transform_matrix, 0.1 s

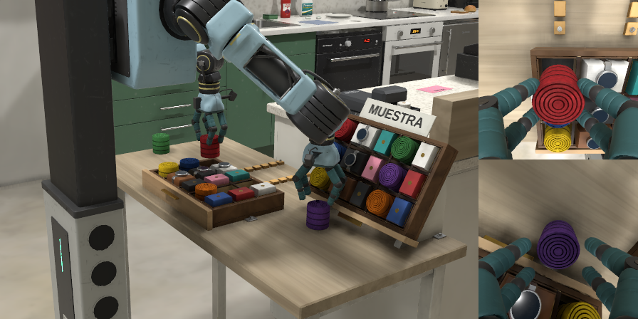R 423 -172 82, 0 0 -100, -50 86 0, 55, tips 19 -36 131, 19 35 131, -19 35 131, -19 -35 131. L 372 255 128, 0 -1 -100, 0 -100 1, 37, tips 19 27 130, 19 -27 130, -19 -26 131, -19 27 130. Base. Camera -554 -1282 662, 53 79 -32, 83 -55 1
right matrix: -0.865 -0.502 0.000 0.423 -0.502 0.865 -0.003 -0.172 0.002 -0.003 -1.000 0.082; gripper: 0.055; thumb: 0.019 -0.036 0.131; index: 0.019 0.035 0.131; middle: -0.019 0.035 0.131; ring: -0.019 -0.035 0.131
left matrix: 1.000 0.004 0.001 0.372 0.004 -1.000 -0.007 0.255 0.001 0.007 -1.000 0.128; gripper: 0.037; thumb: 0.019 0.027 0.130; index: 0.019 -0.027 0.130; middle: -0.019 -0.026 0.131; ring: -0.019 0.027 0.130
base: 0.000 0.000 0.000

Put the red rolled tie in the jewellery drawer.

right matrix: -0.865 -0.502 0.000 0.423 -0.502 0.865 -0.002 -0.172 0.001 -0.002 -1.000 0.061; gripper: 0.056; index: 0.019 0.036 0.131; middle: -0.019 0.036 0.131; ring: -0.019 -0.036 0.131
left matrix: 1.000 0.003 -0.001 0.370 0.003 -1.000 0.004 0.255 -0.001 -0.004 -1.000 0.101; gripper: 0.022; thumb: 0.018 0.010 0.125; index: 0.019 0.001 0.120; middle: -0.019 0.000 0.121; ring: -0.019 0.000 0.120
